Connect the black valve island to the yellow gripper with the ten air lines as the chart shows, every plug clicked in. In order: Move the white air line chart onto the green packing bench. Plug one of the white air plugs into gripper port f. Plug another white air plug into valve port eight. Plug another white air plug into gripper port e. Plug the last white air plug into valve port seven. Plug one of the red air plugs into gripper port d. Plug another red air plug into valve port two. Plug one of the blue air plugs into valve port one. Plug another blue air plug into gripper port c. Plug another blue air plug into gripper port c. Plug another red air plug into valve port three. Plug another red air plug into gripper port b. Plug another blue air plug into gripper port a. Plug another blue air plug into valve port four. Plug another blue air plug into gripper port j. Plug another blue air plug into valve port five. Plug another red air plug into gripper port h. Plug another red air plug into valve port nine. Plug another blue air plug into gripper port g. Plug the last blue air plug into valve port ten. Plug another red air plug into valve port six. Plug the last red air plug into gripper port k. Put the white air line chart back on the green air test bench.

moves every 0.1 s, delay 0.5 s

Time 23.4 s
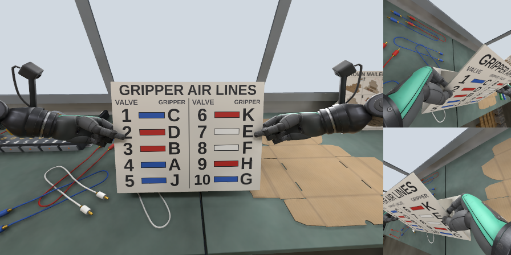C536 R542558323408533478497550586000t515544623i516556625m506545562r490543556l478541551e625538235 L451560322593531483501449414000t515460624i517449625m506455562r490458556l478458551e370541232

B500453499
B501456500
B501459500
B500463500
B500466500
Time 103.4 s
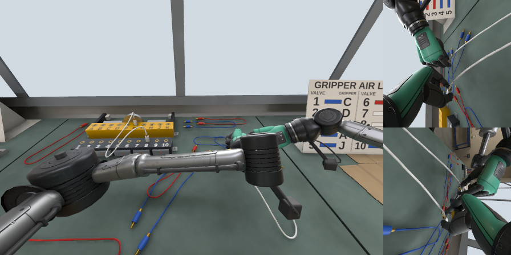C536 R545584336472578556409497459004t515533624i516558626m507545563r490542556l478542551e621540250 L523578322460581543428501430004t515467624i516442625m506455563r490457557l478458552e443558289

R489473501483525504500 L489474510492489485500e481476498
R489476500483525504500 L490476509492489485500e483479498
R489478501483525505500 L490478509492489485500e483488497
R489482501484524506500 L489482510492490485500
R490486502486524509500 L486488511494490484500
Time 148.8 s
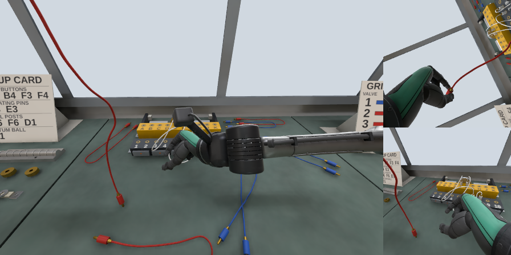C535 R481573312434575496495501600018t515524624i515569626m506544574r490540566l478539559e599529279 L443477315436534569426499432005t515469625i516443625m507455565r490457557l478458552e389508260

hold
hold
hold
hold
hold
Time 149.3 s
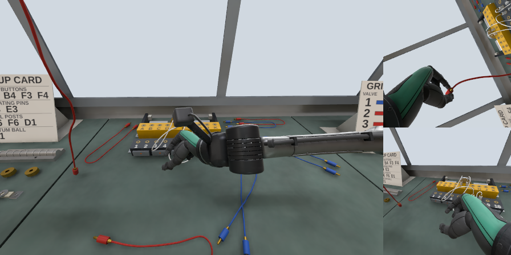C535 R481573312434575496495501600018t515524624i515569626m506544574r490540566l478539559e599529279 L443477315436534569426499432004t515469625i516443625m507455565r490457557l478458552e389508260

hold
hold
hold
hold
hold
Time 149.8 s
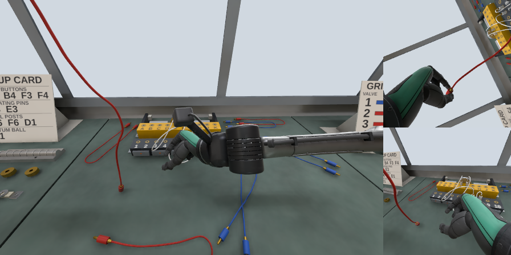C535 R481573312434575496495501600018t515524624i515569626m506544574r490540566l478539559e599529279 L443477315436534569426499432004t515469625i516443625m507455565r490457557l478458552e389508260

hold
Lt502491498i501506498
hold
hold
hold
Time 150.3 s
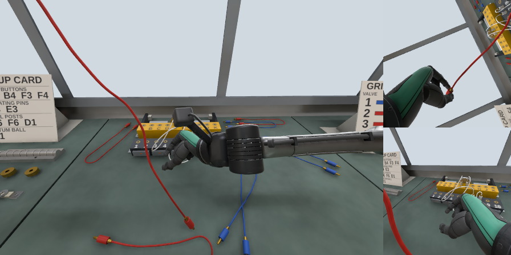C535 R481573312434575496495501600018t515524624i515569626m506544574r490540566l478539559e599529279 L443477315436534569426499432004t515469625i516443625m507455565r490457557l478458552e389508260

hold
hold
hold
hold
L500502500
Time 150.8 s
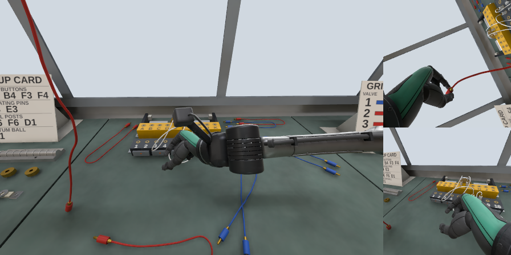C535 R481573312434575496495501600018t515524624i515569626m506544574r490540566l478539559e599529279 L443477315436534569426499432004t516468625i516442625m507455565r490457557l478458552e389508260

L500505500
Lt500493498
L500501499
hold
hold
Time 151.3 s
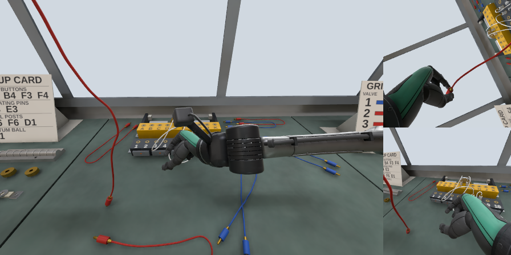C535 R481573312434575496495501600018t515524624i515569626m506544574r490540566l478539559e599529279 L443478315436534569426499432004t516468625i516442625m507455565r490457557l478458552e389508260

hold
hold
hold
hold
hold
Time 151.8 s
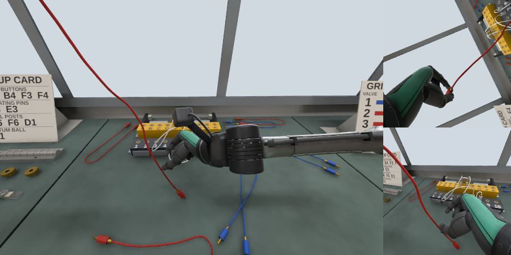C535 R481573312434575496495501600018t515524624i515569626m506544574r490540566l478539559e599529279 L443479315436534569426499433004t516468624i516442625m507455565r490457557l478458552e389509260

hold
hold
hold
hold
hold
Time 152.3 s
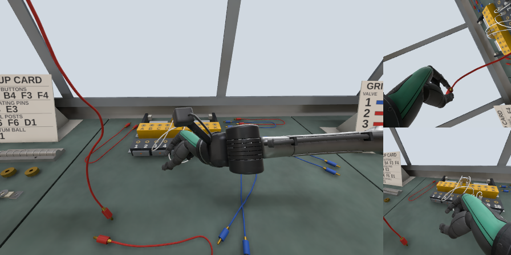C535 R481573312434575496495501600018t515524624i515569626m506544574r490540566l478539559e599529279 L443479315436534569426499432004t515468624i516442625m507455565r490457557l478458552e389509260

hold
hold
hold
hold
hold
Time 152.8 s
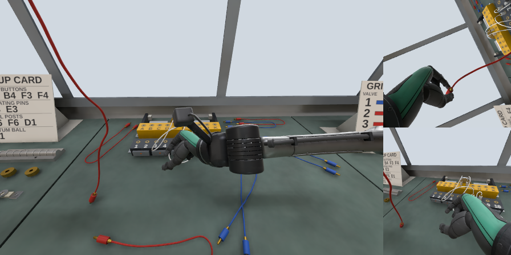C535 R481573312434575496495501600018t515524624i515569626m506544574r490540566l478539559e599529279 L443479315436534569426499432004t515468624i516442625m507455565r490457557l478458552e389509260

hold
hold
hold
hold
hold
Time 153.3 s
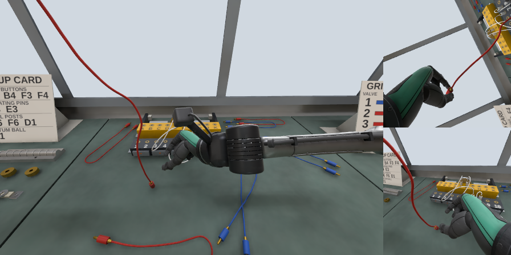C535 R481573312434575496495501600018t515524624i515569626m506544574r490540566l478539559e599529279 L443479315436534569426499432004t515468624i516442625m507455565r490457557l478458552e389509260

hold
hold
hold
hold
hold
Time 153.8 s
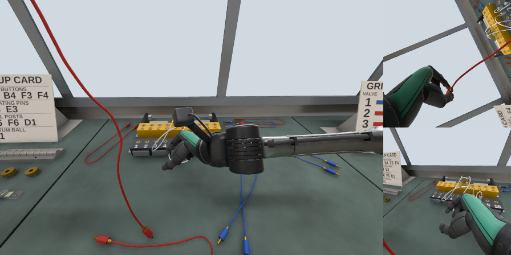C535 R481573312434575496495501600018t515524624i515569626m506544574r490540566l478539559e599529279 L443479315436534569426499432004t515468624i516442625m507455565r490457557l478458552e389509260

hold
hold
hold
hold
hold
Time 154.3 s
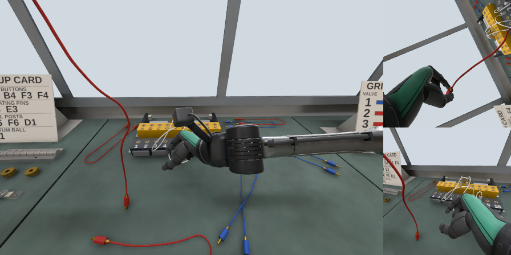C535 R481573312434575496495501600018t515524624i515569626m506544574r490540566l478539559e599529279 L443479315436534569426499432004t515468624i516442625m507455565r490457557l478458552e389509260

hold
hold
hold
hold
hold
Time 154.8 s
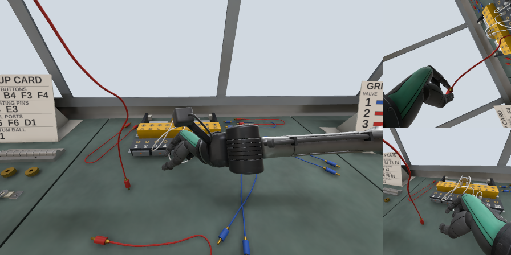C535 R481573312434575496495501600018t515524624i515569626m506544574r490540566l478539559e599529279 L443479315436534569426499432004t515468624i516442625m507455565r490457557l478458552e389509260

hold
hold
hold
hold
hold
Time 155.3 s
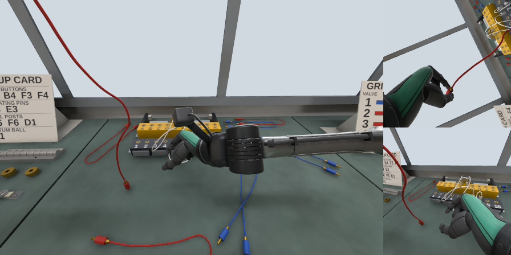C535 R481573312434575496495501600018t515524624i515569626m506544574r490540566l478539559e599529279 L443479315436534569426499432004t515468624i516442625m507455565r490457557l478458552e389509260

hold
hold
hold
hold
hold
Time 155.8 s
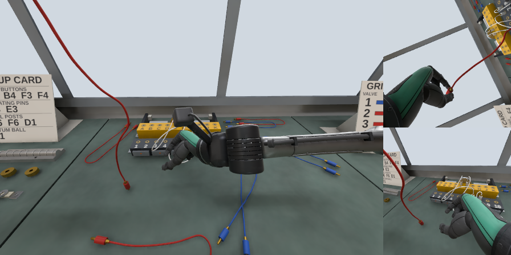C535 R481573312434575496495501600018t515524624i515569626m506544574r490540566l478539559e599529279 L443479315436534569426499432004t515468624i516442625m507455565r490457557l478458552e389509260

hold
hold
hold
hold
hold
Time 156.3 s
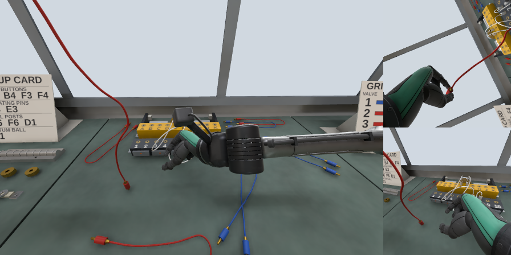C535 R481573312434575496495501600018t515524624i515569626m506544574r490540566l478539559e599529279 L443479315436534569426499432004t515468624i516442625m507455565r490457557l478458552e389509260

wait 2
R492509499t500497500i500503500
R483519499501500501500
R475528499t500498500e476516519
R471533498501500501500e471519520
R469535497502500501500e468524519
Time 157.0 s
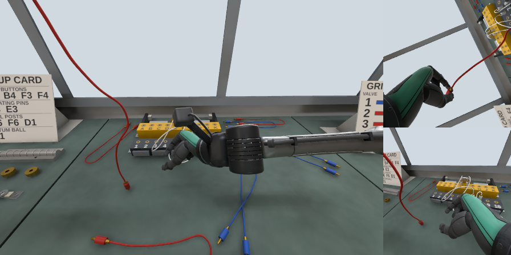C535 R481573312434575496495501600018t515524624i515569626m506544574r490540566l478539559e599529279 L443479315436534569426499432004t515468624i516442625m507455565r490457557l478458552e389509260

R468534497502500501500e467527516
R469532498502500501500e467526513
R470527498e468523510
R472518499501500501500e471516508
R474508500e474509506
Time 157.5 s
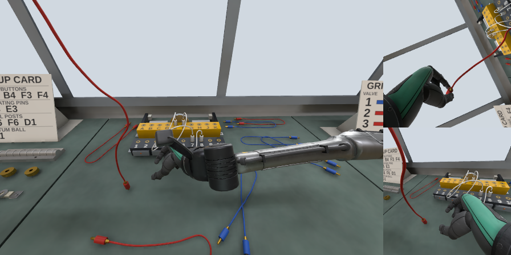C535 R470585312433574497495499600022t515521624i515572626m506544574r490540566l478539559e586538289 L443479315436534569426499432004t515468624i516442625m507455565r490457557l478458552e389509260

R479503500e478505505
R484501499e484503503
R492501500
hold
hold
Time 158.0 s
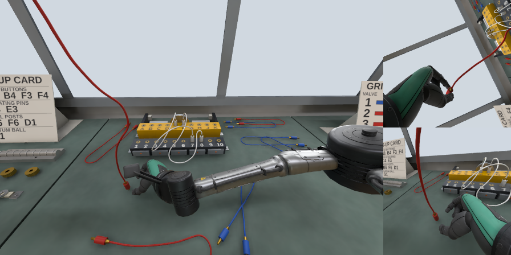C535 R454599311432573498494497600022t515521624i515572626m506544574r490540566l478539559e570548294 L443479315436534569426499432004t515468624i516442625m507455565r490457557l478458552e389509260

hold
R500500500501501500500t500503500i499497500
R500500501501501501500t500505500i499495500
Ri500494500
Rt500504500i500494500
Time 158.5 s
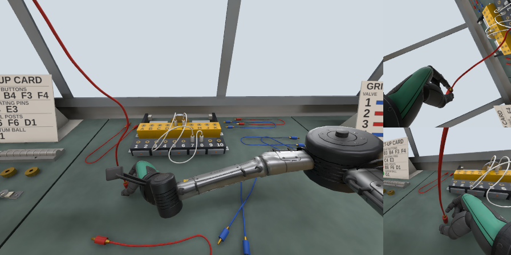C535 R448600311432573499494497600022t515521624i515572626m506544574r490540566l478539559e565549295 L443479315436534569426499432004t515468624i516442625m507455565r490457557l478458552e389509260

Rt500504500i500494500
Ri500494500
Rt500504500i501494500
Rt500504500i501494500
Rt500504500i501494500
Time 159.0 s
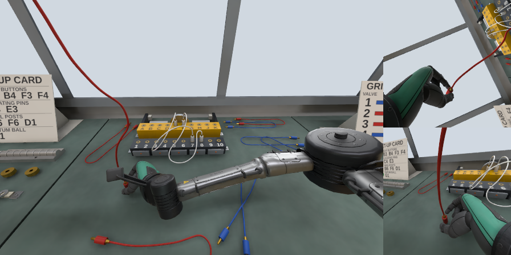C535 R448600311431572500495496600015t515526624i515567626m506544574r490540566l478539559e565550295 L443479315436534569426499432004t515468624i516442625m507455565r490457557l478458552e389509260

Rt500504500i501494500
Rt501505499i501494498r500500499 Lt500492497
Rt501511496i502489495m500500497r500500497l501501498
Rt502516494i503484493
Ri502485494m500500497r500500497l501500497
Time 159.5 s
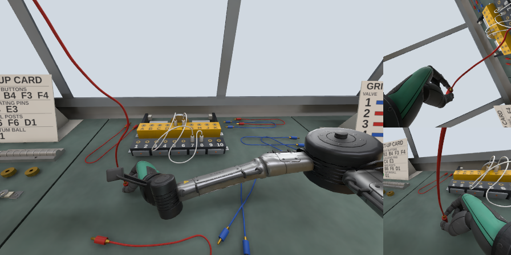C535 R448600311431572500495496600005t515531624i516559626m506544574r490540566l478539559e565550295 L443479315436534569426499432004t515468624i516442625m507455565r490457557l478458552e389509260

Rt501516495i502485494m500500497r500500497l500500498
Rm500500497l500500498
Rm500500497r500500497l500500498
hold
Rt502516495m500500497r500500497l500501498
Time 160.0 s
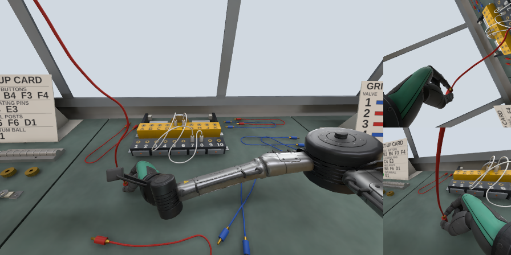C535 R448600312431572500495496600003t515532624i517557625m506544571r490540563l479540557e565550295 L443479315436534569426499432004t515468624i516442625m507455565r490457557l478458552e389509260

hold
Rm500500497r500501498l500501498
hold
Rm500501498r499501499l500501498
hold
R500498500m500501499r499501499 L500502500500500499500
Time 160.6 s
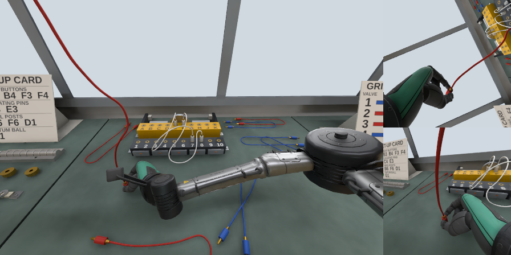C535 R448600311431572500495496600003t515532624i517557625m506544566r490540559l479540554e565550295 L443479315436534569426499432004t515468624i516442625m507455565r490457557l478458552e389509260

R500491501 L499509502498498496500
R500481503 L498518505495496492500
R500467505r500501499e502478502 L497533510490494486500
R501456506499500499500e503470502 L495546513487492481500
R503448507e506467500 L490554515485490478500
R506446510e509467498 L487558516484489476500t501492498
R506446514499500499500e508468496 L488559516484489476500e486526491
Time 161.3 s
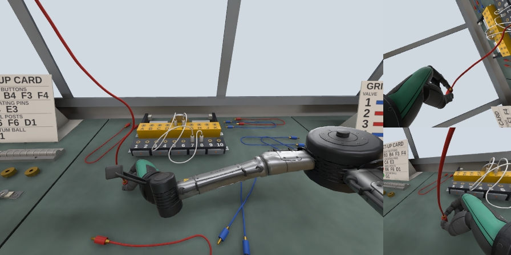C535 R448596312431572500495496600003t515532624i517557625m507545563r490542556l478542551e566548295 L442483316437540566428501430004t515468624i516442625m507455565r490457557l478458552e388511260

R505448519e506472495 L489560516483489476500m500500499e486525489
R505451526e504475495 L490559516484489476500e487524487
R505458532499500499500 L490560517484489476500t502490497i502509497r500500499
R504465539 L490553520485489475500t502488497i502511497m500500499
R503474544499500500500t503516495 L489542523487489474500t502487496i502512496l500500499
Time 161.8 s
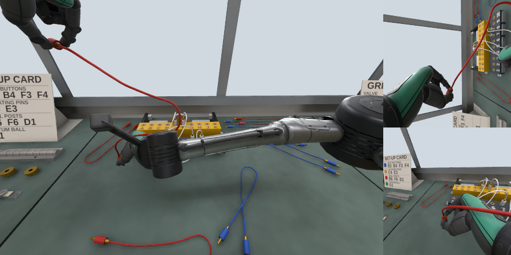C536 R450572316432573499495497600003t515532624i517557625m507545563r490543556l478542551e569534295 L438510322449574543442506419004t515467624i516442625m507455565r490457557l478458552e384520260

R502488548499500500500e490499502 L488527525489488473500t502486496i502514495
R502501548 L488514528491488473500t501485495i502516494
R502515541500501499500 L487506531493488472500
R501529532 L487505531495488472500
R499542522500500500500e493520504 L487510528496488472500t502485495
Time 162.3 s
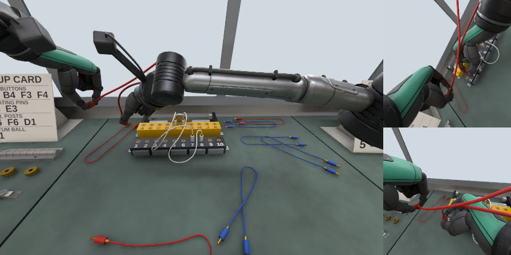C535 R452549335433574498495499600003t515532624i517557625m507545563r490543556l478542551e569522293 L434543331488599506465502406003t516467624i516442626m507455563r490457557l478459551e377536253

R499550515e495522503 L488518524497488472500
R499552509e495523503 L490529519498489474500
R500548506500501500500e496522502 L492536513499490478500
R500542503 L495539508500493484500
R500533502 L498535504500496491500
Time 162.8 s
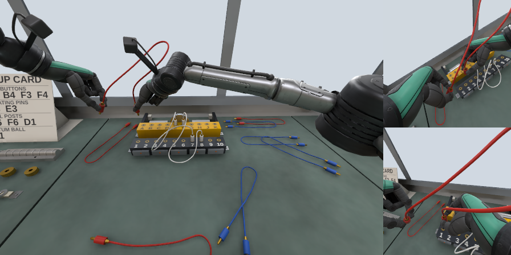C535 R452556354434575497495500600003t516532624i517557625m507545563r490543556l478542551e564527295 L429548345534594496485501401003t515467624i516442626m507455563r490457556l478459551e378540254

R500523500500500500500 L500528501500498496500
R501513499 L500518500t501490497i502511496e498500495
R501506499 L500509499t501494499i501507498e499498498
Ll501500501
Lm500500501
